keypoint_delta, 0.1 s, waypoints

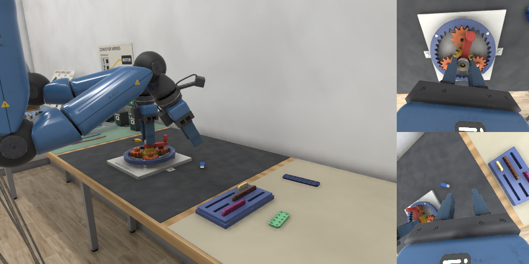R -22 221 765, 41 86 31, 38 15 -91, 42. L -180 278 951, 0 100 0, 51 0 -86, 29. Base. Camera 360, -1 26 96, 100 4 0

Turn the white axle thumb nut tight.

R499500500 L498500500503500495498500506 B500500500
